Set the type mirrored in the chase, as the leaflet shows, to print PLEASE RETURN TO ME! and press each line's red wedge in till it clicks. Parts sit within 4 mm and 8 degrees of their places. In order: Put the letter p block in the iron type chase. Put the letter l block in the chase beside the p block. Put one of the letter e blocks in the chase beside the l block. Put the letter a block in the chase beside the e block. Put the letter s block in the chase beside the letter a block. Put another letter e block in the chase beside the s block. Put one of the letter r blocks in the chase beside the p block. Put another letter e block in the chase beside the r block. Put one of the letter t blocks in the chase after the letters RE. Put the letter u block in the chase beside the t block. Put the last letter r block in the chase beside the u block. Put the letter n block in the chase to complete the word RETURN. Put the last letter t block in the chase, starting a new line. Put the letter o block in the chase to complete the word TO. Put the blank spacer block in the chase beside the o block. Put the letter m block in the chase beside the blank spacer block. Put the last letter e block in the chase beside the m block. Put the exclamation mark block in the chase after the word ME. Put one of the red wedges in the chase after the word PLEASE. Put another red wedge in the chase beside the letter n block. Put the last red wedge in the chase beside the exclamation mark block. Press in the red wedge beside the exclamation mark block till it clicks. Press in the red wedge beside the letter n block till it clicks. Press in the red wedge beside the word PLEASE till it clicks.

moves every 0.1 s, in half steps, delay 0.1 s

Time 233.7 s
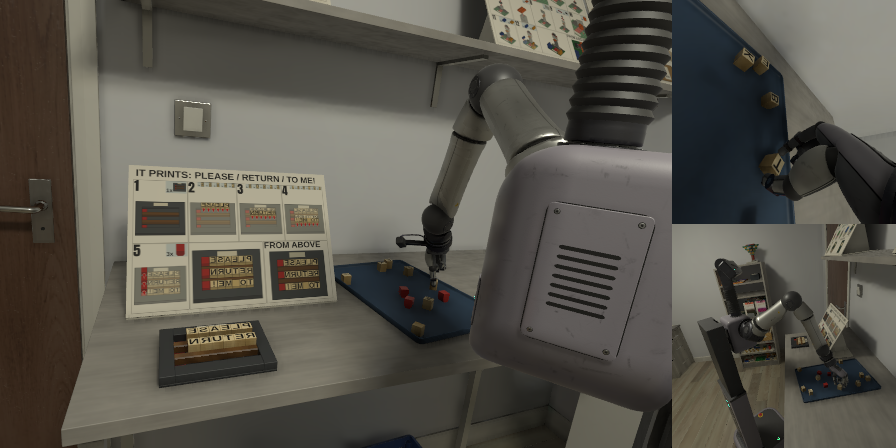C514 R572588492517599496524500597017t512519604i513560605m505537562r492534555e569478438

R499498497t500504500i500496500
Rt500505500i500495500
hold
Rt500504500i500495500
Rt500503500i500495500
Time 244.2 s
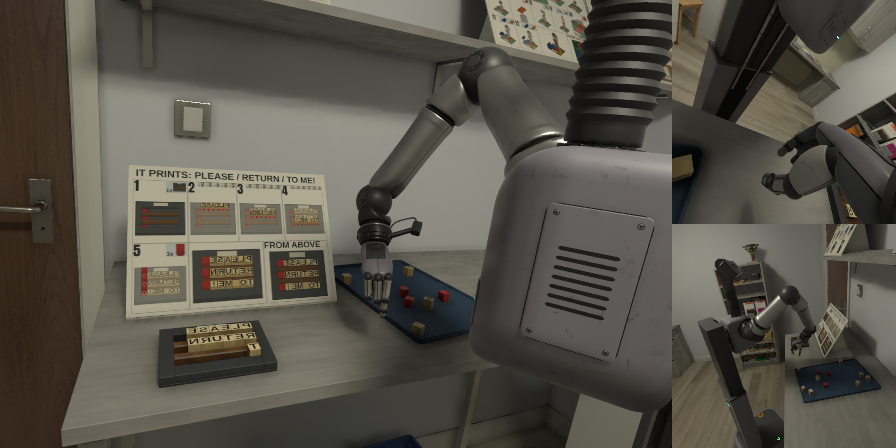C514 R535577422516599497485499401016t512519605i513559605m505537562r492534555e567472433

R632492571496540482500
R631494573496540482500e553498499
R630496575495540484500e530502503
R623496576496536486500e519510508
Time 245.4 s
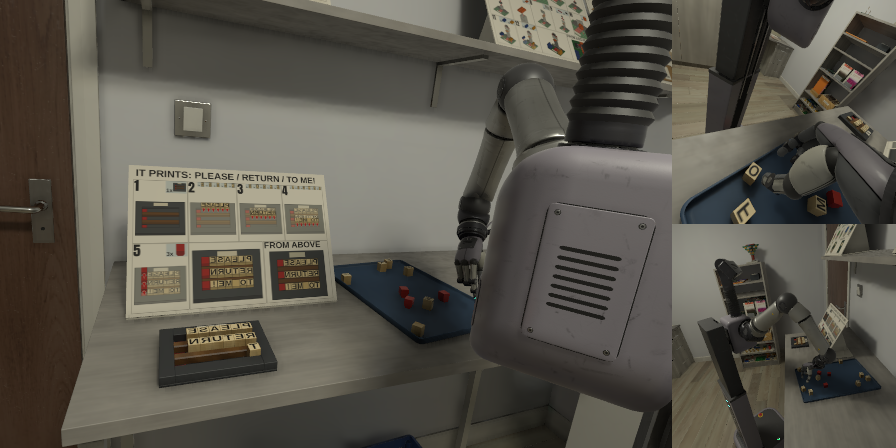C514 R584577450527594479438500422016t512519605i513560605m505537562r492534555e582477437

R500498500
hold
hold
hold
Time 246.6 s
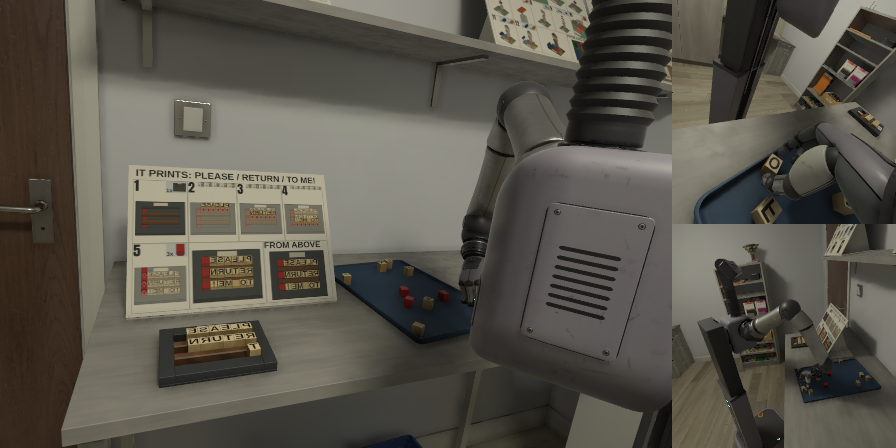C514 R588588448527594479438500422017t512518605i513560605m505537562r492534555e585484441

hold
R498500499
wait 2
Rt500506500i499496500
hold
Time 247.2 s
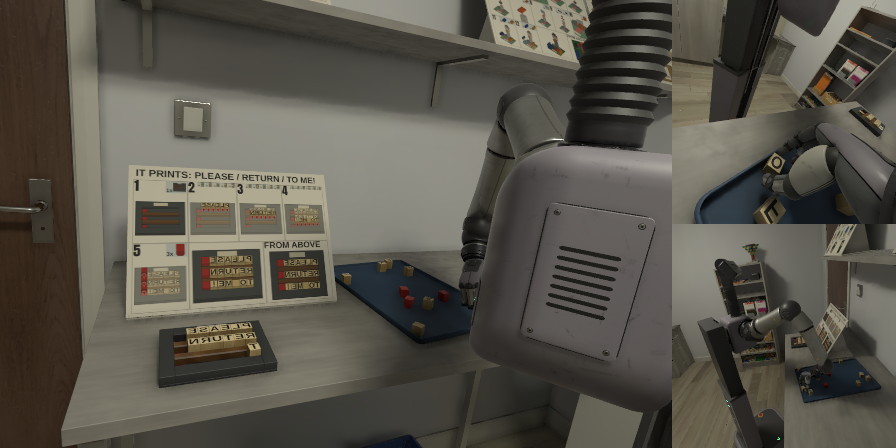C514 R588589448527594479438500422016t512519605i513560605m505537562r492534555e585484442

Ri500496500
Rt500505500i500495500
Rt500504500i500495500
Rt500505500i500495500
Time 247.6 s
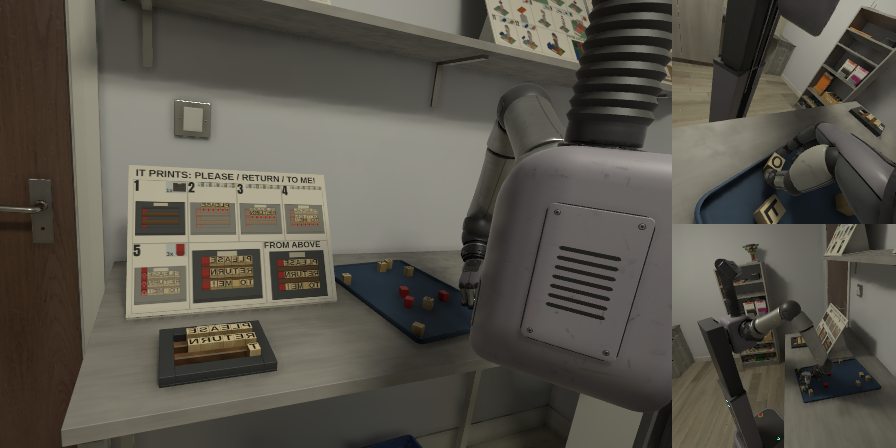C514 R588589448527594479438500422008t512525605i512555606m505537562r492534555e585484442

Rt501503499i501497499
Rt501507498i501494498m500500498r500500499
Rt501511496i502490497m500500497r500500497
hold
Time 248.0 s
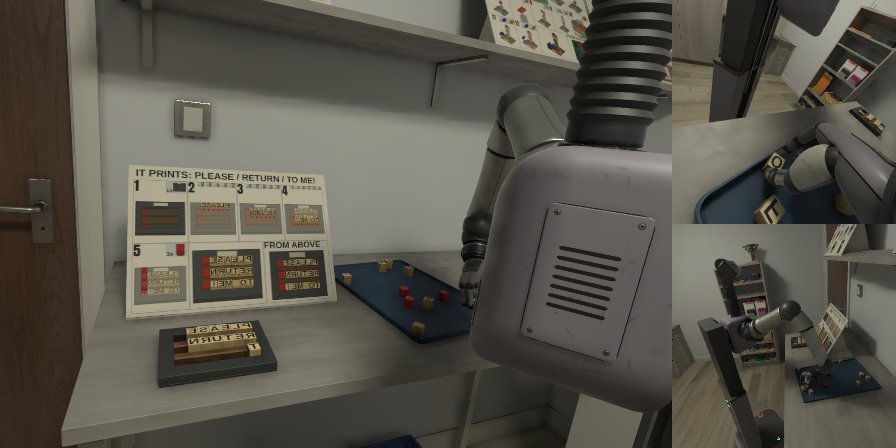C514 R588589448527594479438500422007t513526605i513554605m505537561r492534554e585484442

R499494497t501512497i502489497m500500497
R499484497t501511497i501488497m500500497r500500498
R499472497r500500498
R498460499m500500497r500500498
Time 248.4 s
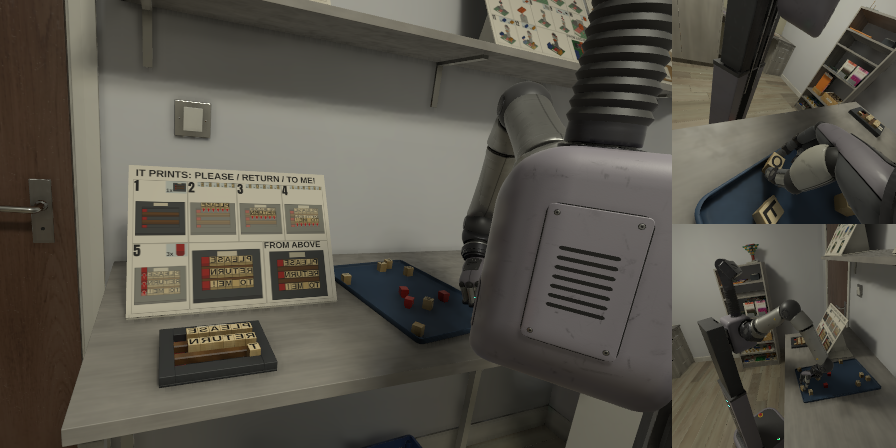C514 R588586448527594479438500422006t513527604i513554605m505537558r492534551e584482441

R478456495500496500500
R439460492501490498500m500500498r500500498
R395470484501482498500m500500498e444472486
R365480477502478496500e430478487
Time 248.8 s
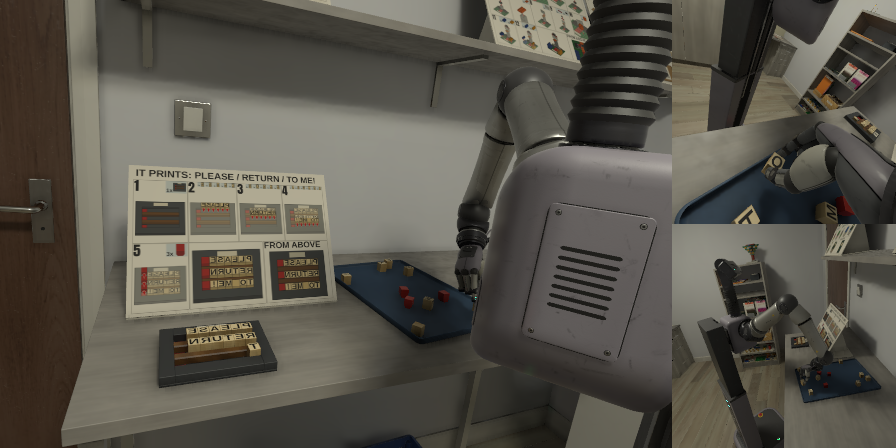C514 R576579447529594482444501417006t513527604i513554606m505537555r492534549e579477438

R348486470504474497500m500500498r500501498e418484488
R343490463504470497500e413492485
R342492456504468500500e408496482
R343494449504468500500
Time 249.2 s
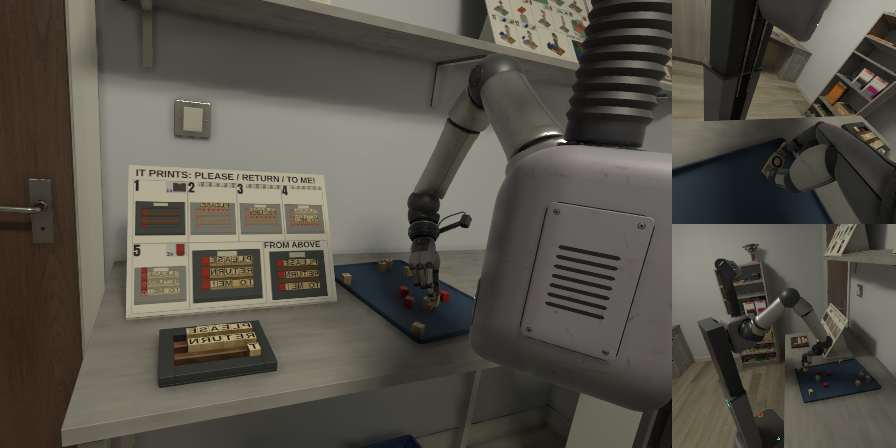C514 R552578442533594489458504409006t513527604i513554606m505537553r492535547e564475435

R344496443504466500500
R347498438505464498500
R349498430505462498500e393516454
R352498425506462501500e394520443
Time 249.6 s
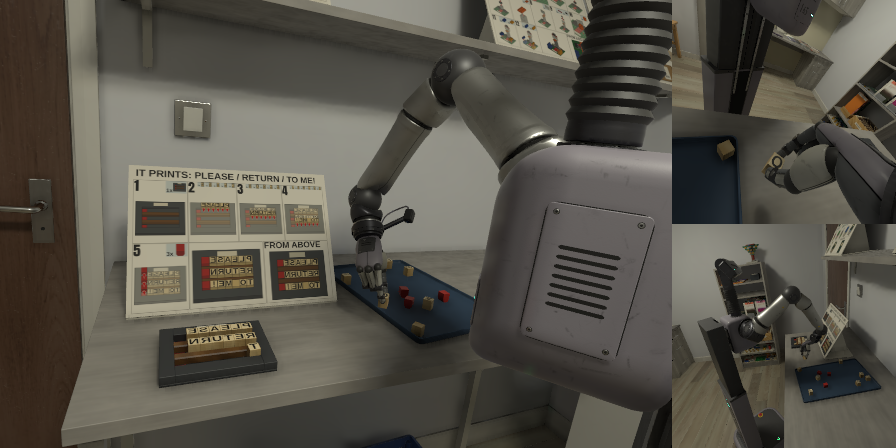C514 R525577432536593499479507403006t513527604i513554606m505537553r492535547e545476429

R356498418506460501500e398524436
R360500413506458501500e403532432
R365502409506456501500e408538425
R368504404507456504500e414544419
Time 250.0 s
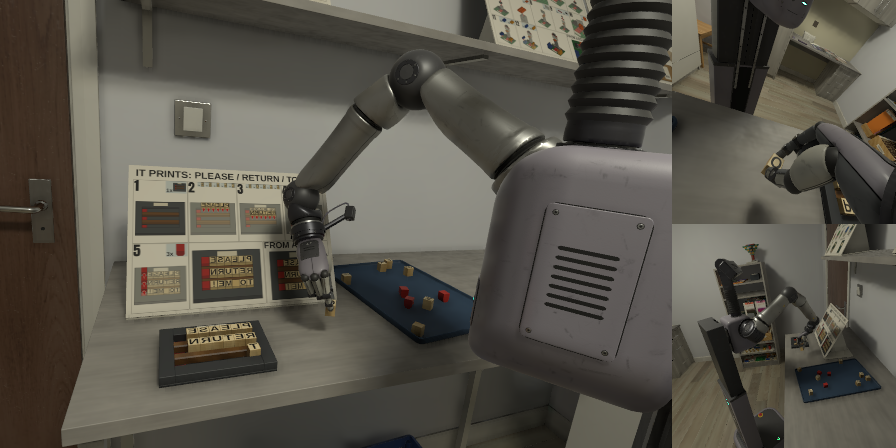C514 R500577418535593512505511401006t513527604i513554606m505537553r492535547e527482416

R376506401507458504500
R387508402507460504500
R406510413505464503500
R424512427505470503500
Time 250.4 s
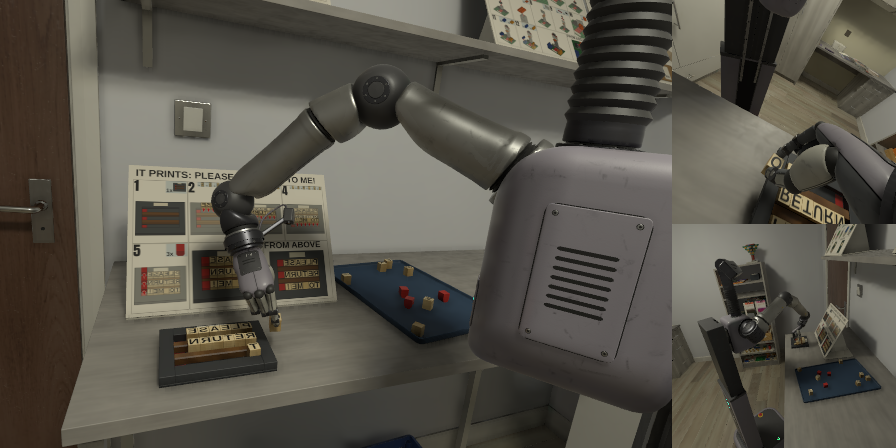C514 R479579401529593524529515406006t513527604i513554606m505537553r492535547e514491402

R447510446503480504500
R471508470501488503500e486530488
Re496514503
R499502497
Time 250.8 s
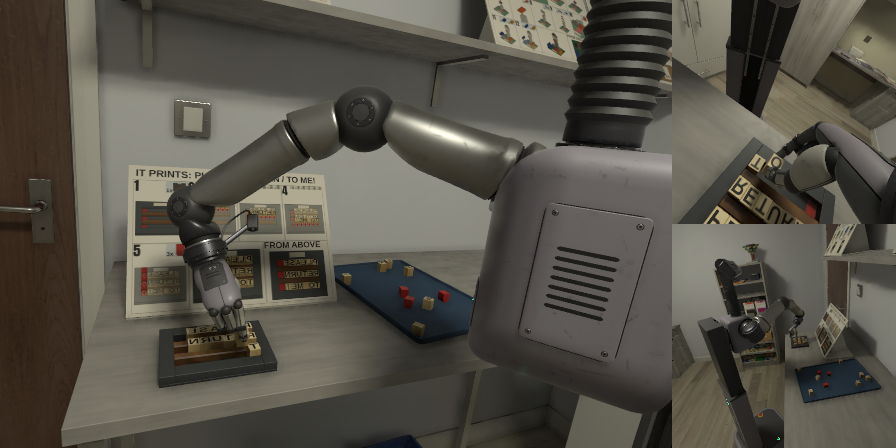C514 R471581395526593528538517409006t513527604i513554606m505537553r492535547e510498398

hold
R501500498502500501500
hold
hold
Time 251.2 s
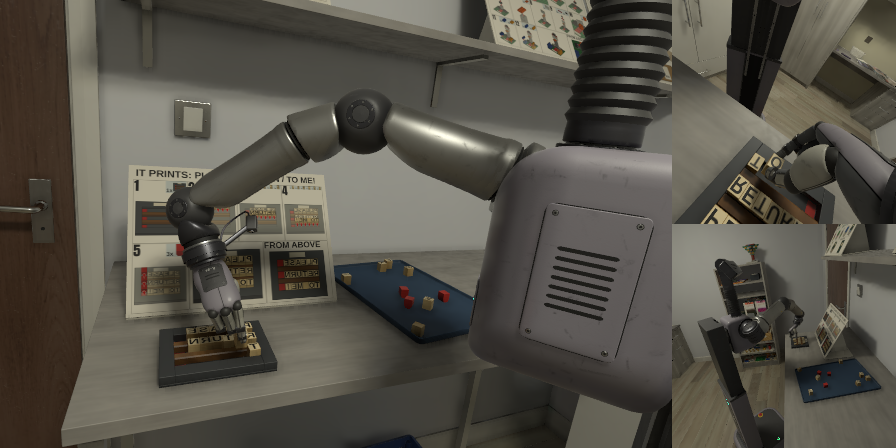C514 R471581394525593528538517409006t513527604i513554606m505537553r492535547e510498398

hold
hold
R503498499
R504498500
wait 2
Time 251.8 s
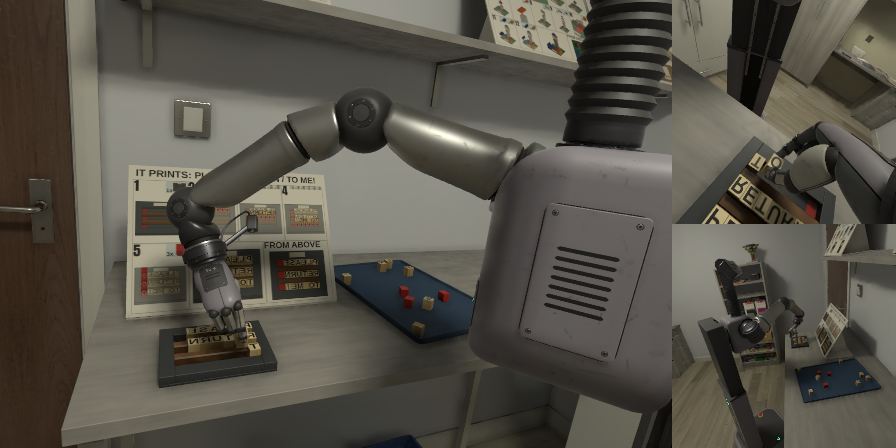C514 R472581395525593528538517409006t513527604i513554606m505537553r492535547e511497398

hold
hold
R500504500497502496500
R499510502494502494500
R499516502
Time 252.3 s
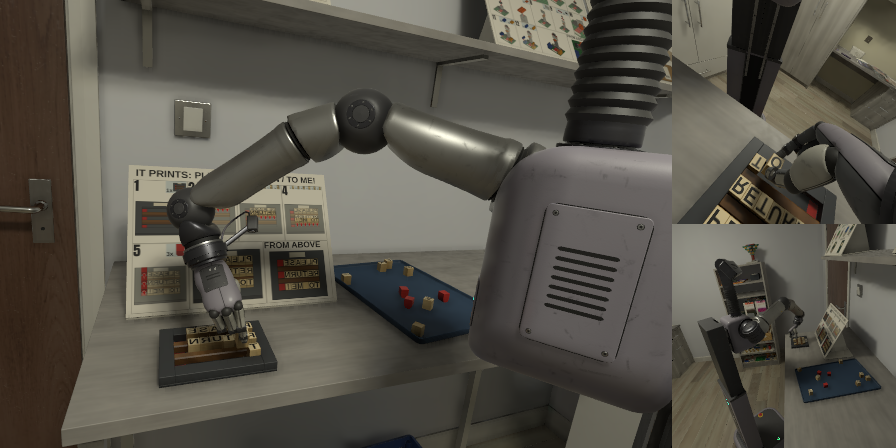C514 R472582395527593527538515409006t513527604i513554606m505537553r492535547e510499399

R500518500
R501514498
R502512496
R502510496496500498500
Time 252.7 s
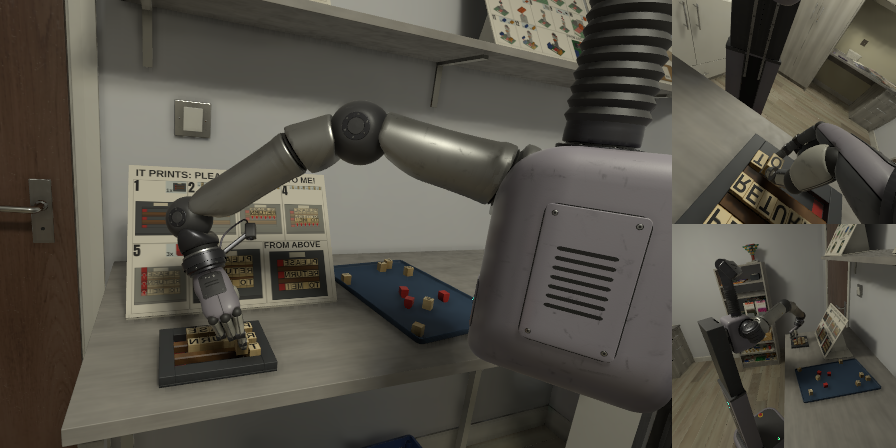C514 R471585395528593525538514408006t513527604i513554606m505537553r492535547e509502399

R504508497493500496500t500510497i502488496m500501499r500501500
R504510502483500493500
R502512505478500490500
R501514507478500490500
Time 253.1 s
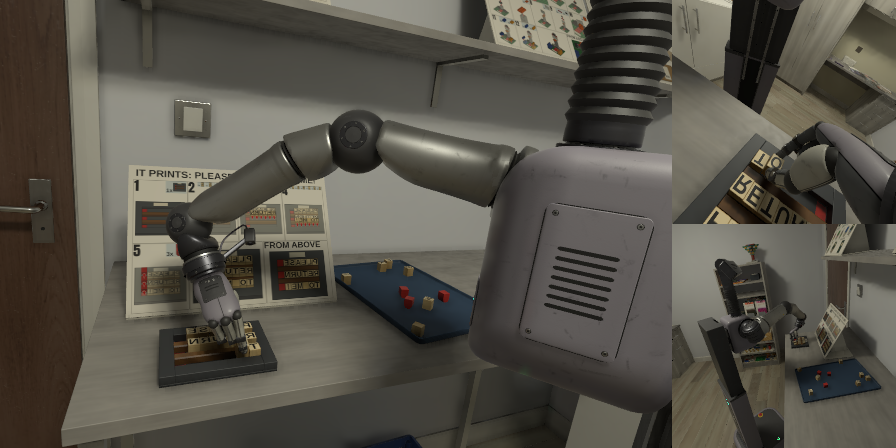C514 R472587395531593518538505408007t512526605i513553605m505538552r492536547e509508402

R502512505483500493500
hold
hold
hold
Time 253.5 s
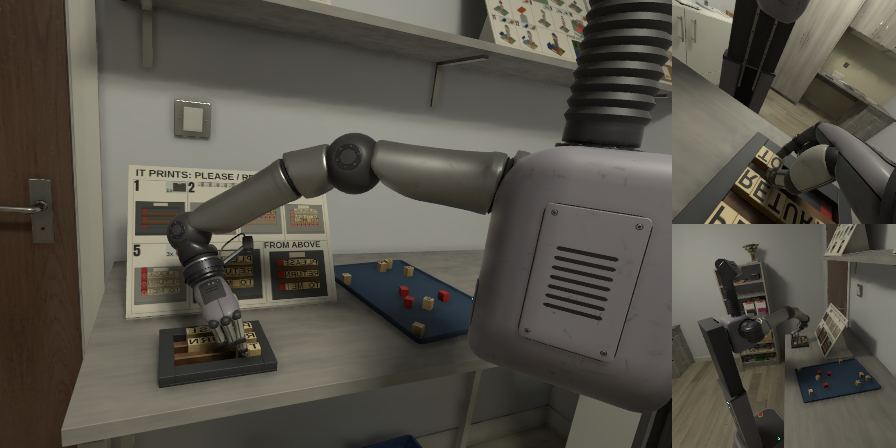C514 R472588396534593511538497408007t512526604i513553605m505538552r492536547e509514403

hold
Rt501509498i502492498
Rt500503499i500497499
Rt500499500i500501500
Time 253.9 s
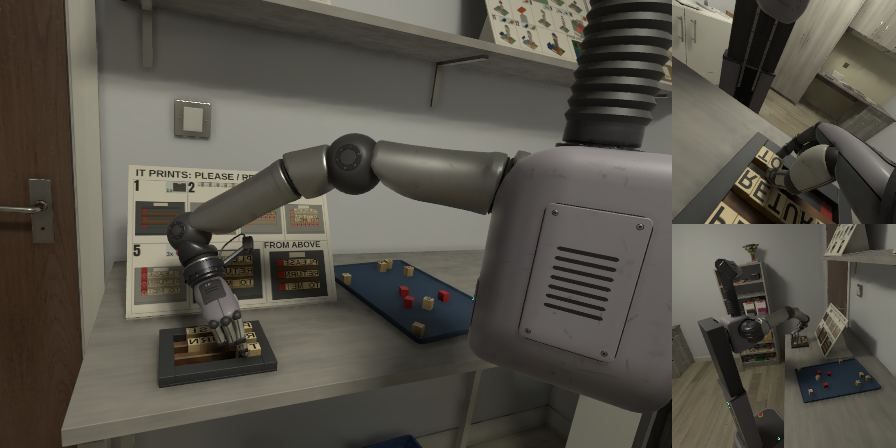C514 R472588396534593511538497408007t512526605i513554605m505538552r492536547e509514403

Rt500498500i499502500
Rt500497500i500503500
Rt500496500i500504500
hold
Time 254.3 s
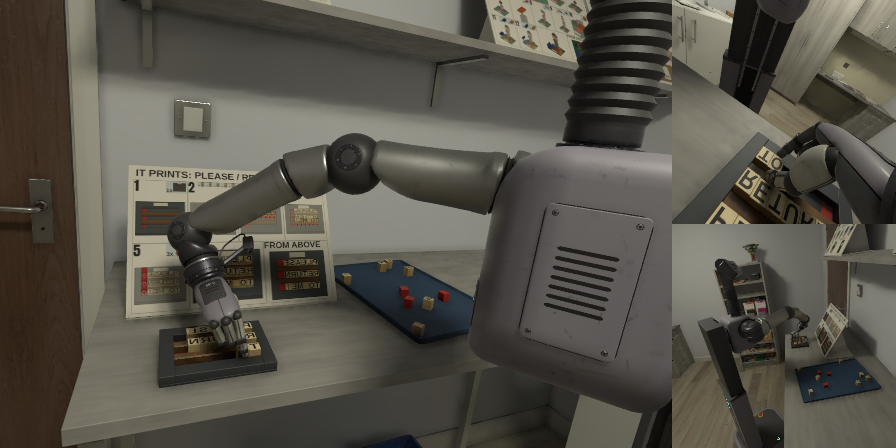C514 R472588396534593511538497408012t512523605i512557605m505538552r492536547e509513403

Rt500497500i500501500
Rt500497500
Rt500497500
Rt500496500
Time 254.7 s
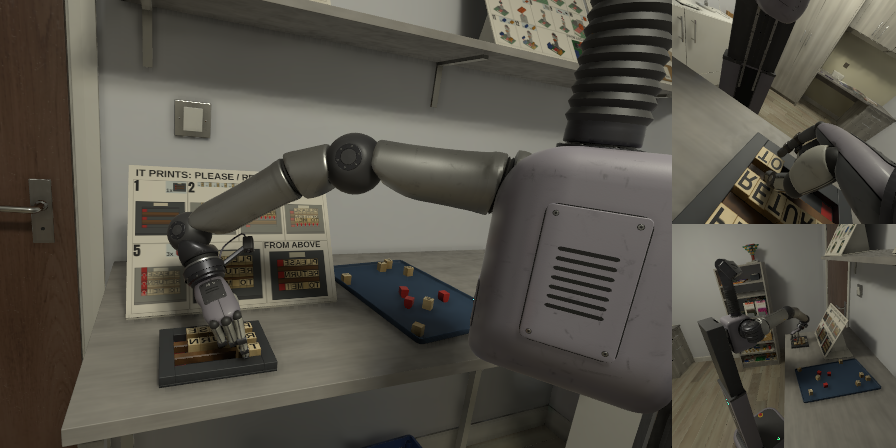C514 R472588396534593511538497408013t512522604i512558605m505538552r492536547e509513403

R502500496
R502498496t500496500
R502494496t500496501
R501488498
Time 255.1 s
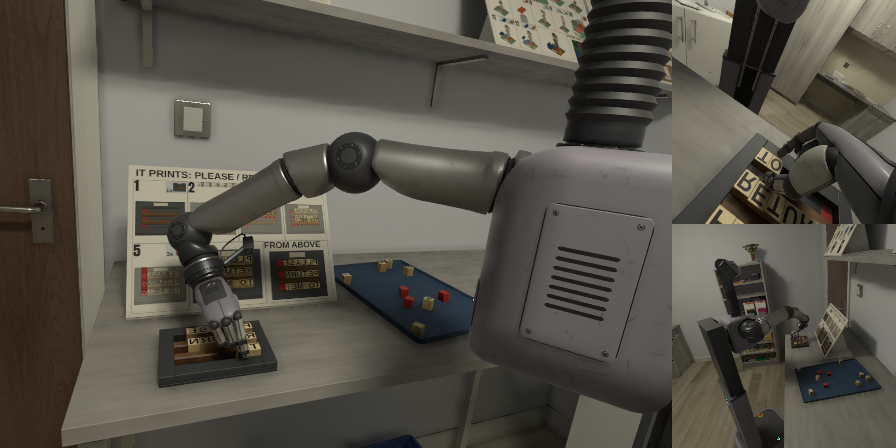C514 R472588395534593511538497408015t512520604i512558605m505538552r492536547e509513403

R501480498
R504470500
R524462511499494502500t500501500m500499502r500499502
R549456522498488504500i500501500m500499505r500499504
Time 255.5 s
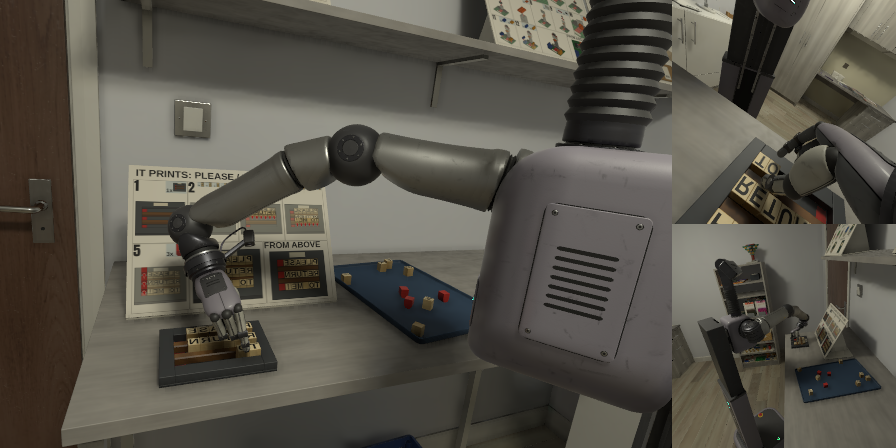C514 R474583397533594511540497408017t512518605i512558605m505537553r492536548e510508404

R585458537499482506500m500500506r500499504
R614462546499478506500m500500506r500499505
R637468554498472508500t500501500m500500505r500499504
R650472558495468509500m500499503r500499504
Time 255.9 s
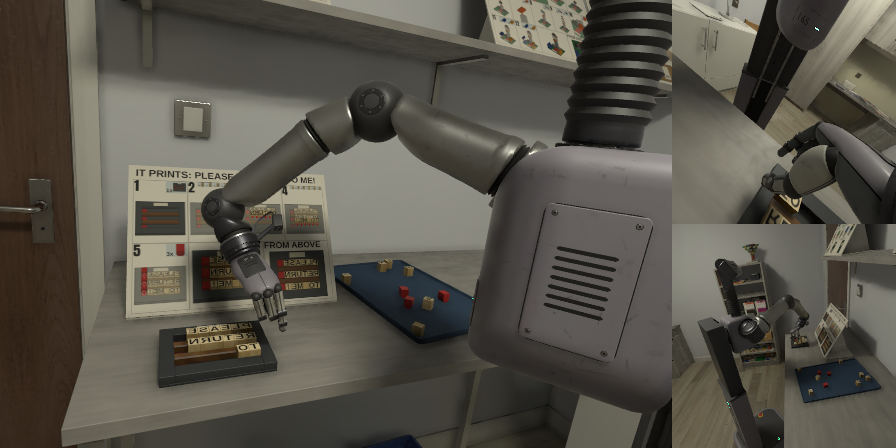C514 R491577404528595514550498414017t512519605i513559605m505537559r492534553e519489411

R656478561495468509500m500500503
R657482562493466508500e591422538
R657486562493466508500e592432532
R656488561493466508500
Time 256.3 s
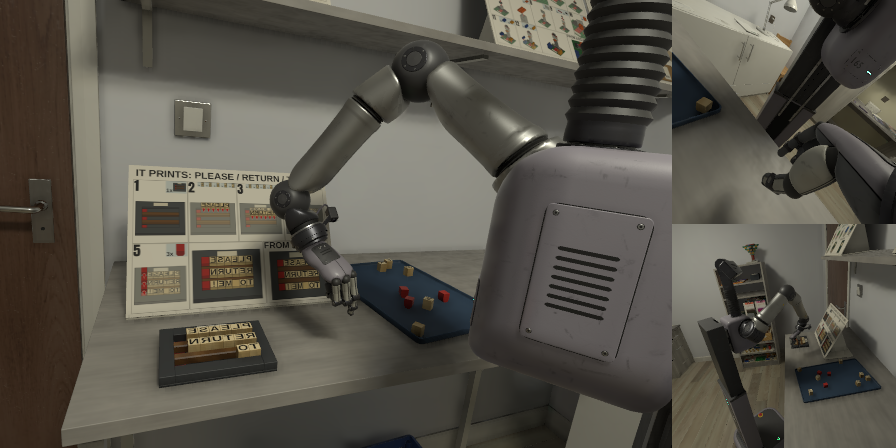C514 R518574415519597515567499426016t512519605i513559605m505537562r492534555e535474418

R649494558494468506500
R635500553494470506500
R613510543495476504500
R588516531496480503500
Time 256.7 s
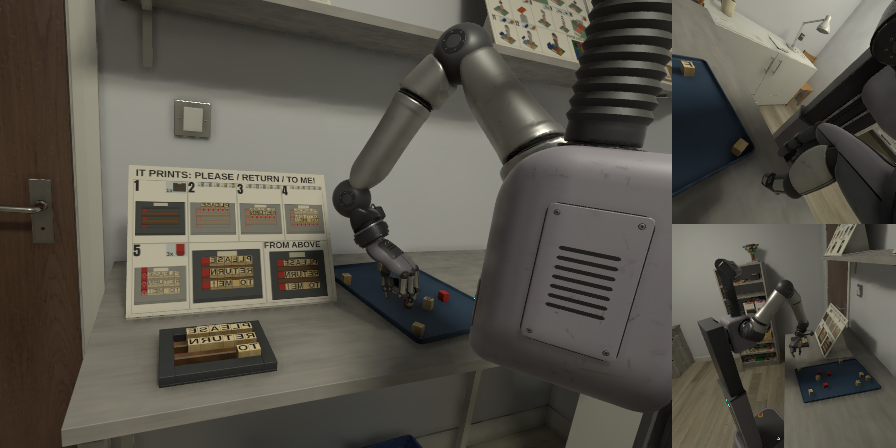C514 R542574425511598514579500439016t512519605i513559605m505537562r492534555e551467423

R553516520
R525510509
hold
hold
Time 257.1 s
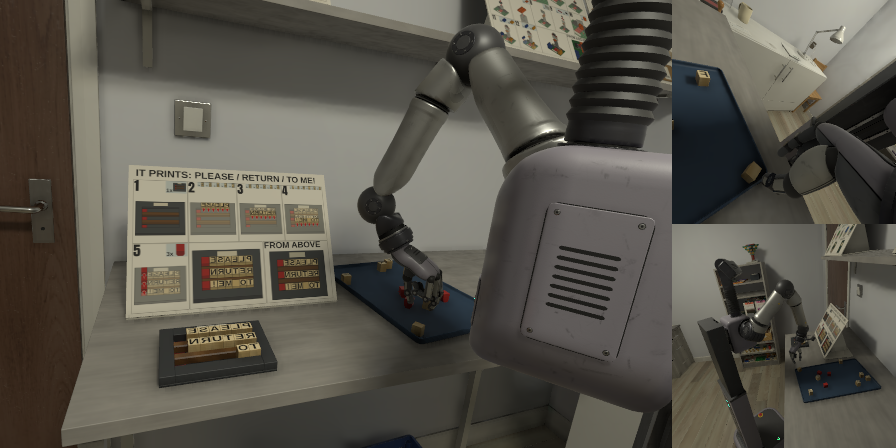C514 R549576428510599514582500443016t512519605i513559605m505537562r492534555e553467424

hold
R500498500
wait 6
R497500496
hold
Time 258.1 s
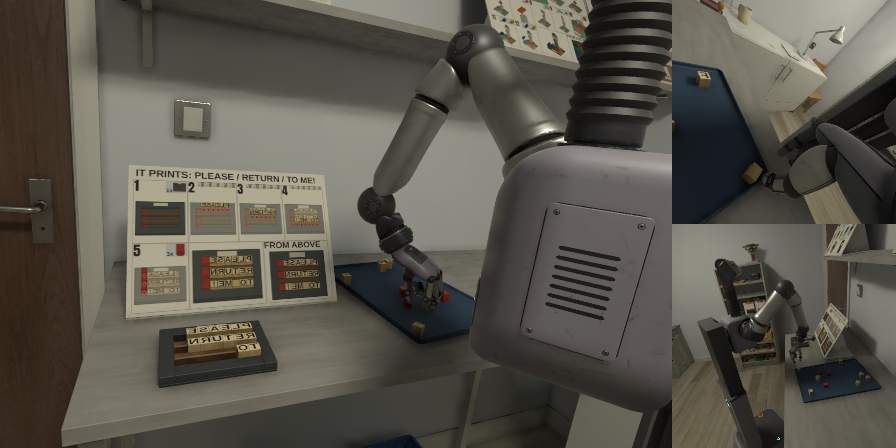C514 R549576428510598514582500443016t512519605i513559605m505537562r492534555e553467424

hold
hold
hold
R500518500t500499500i500501500
R501540503500502500500
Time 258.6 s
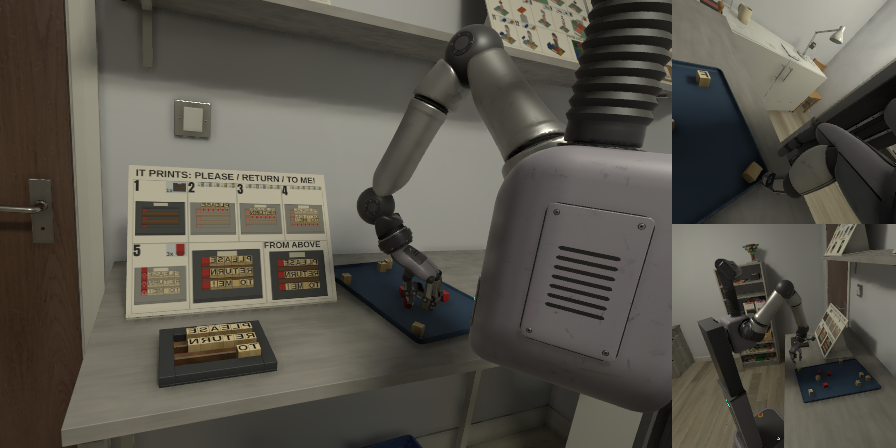C514 R548577428510598514582500443016t512519605i513560605m505537562r492534555e552468425

R502552505
R503552506
R504540505
R504528502
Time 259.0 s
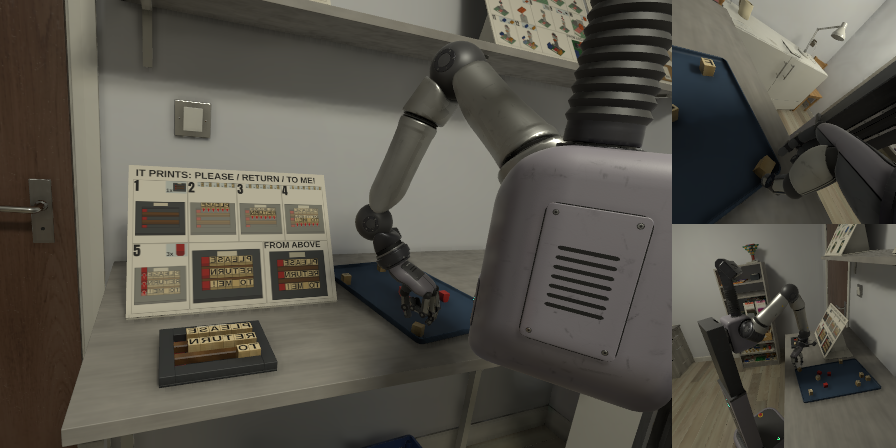C514 R549586429511598514582499442017t512519605i513560605m505537562r492534555e548475429

R503516499
R501508498
hold
hold
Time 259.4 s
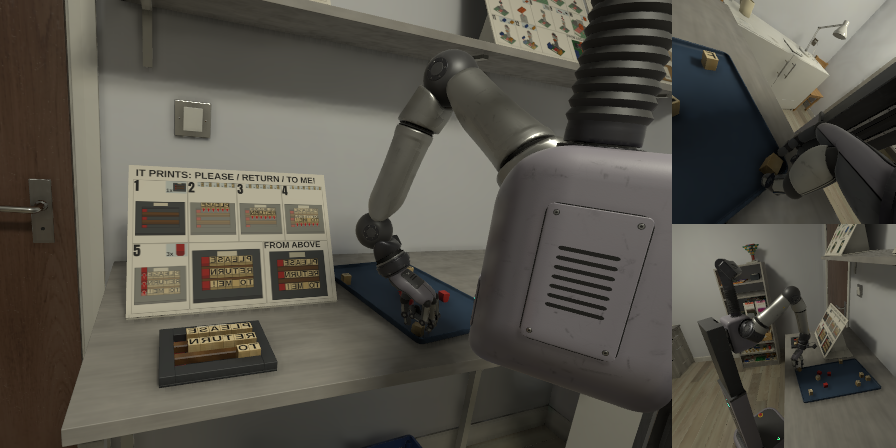C514 R549589429510598514582500442017t512519605i513560605m505537562r492534555e546476430

hold
Rt501507500i500495500
hold
Ri500495500
Rt500506500i500495500
Rt499506500i500495500
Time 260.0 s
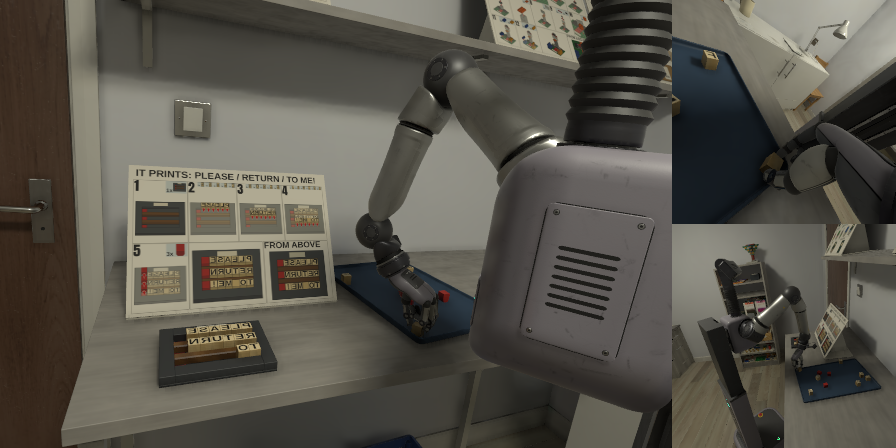C514 R549589429510598514582500442009t513525605i513556605m505537562r492534555e546476430

Rt500503499i500497499
Rt501507497i501494498m500500499r500500499
Rt502511496i502490497m500500497r500500497
R501494498t501512496i502489497
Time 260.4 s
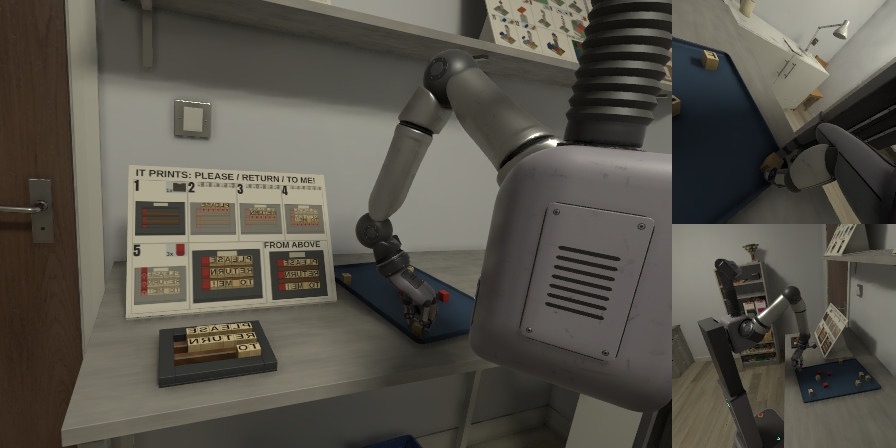C514 R549589429510598514582500442007t513526605i513555605m505537562r492534555e546476430

R501486498i502488497m500500497
R499472497m500500497r500500498
R499460497r500500498
R481456494502504501500m500500497r500500498
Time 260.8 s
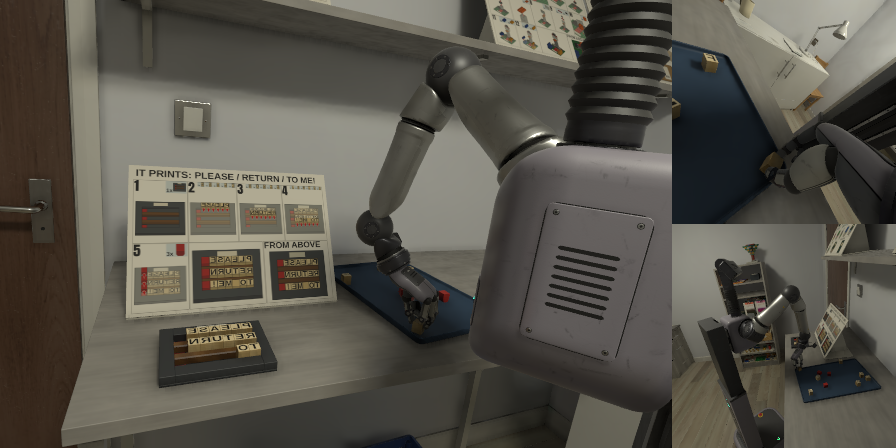C514 R549586429510598514582500442006t513527604i513554606m506537558r492534552e549473428

R448460488504510502500e495482479
R408470482505516503500m500500497r500500498e472496480
R379480476505522503500e453510482
R364486470505526503500
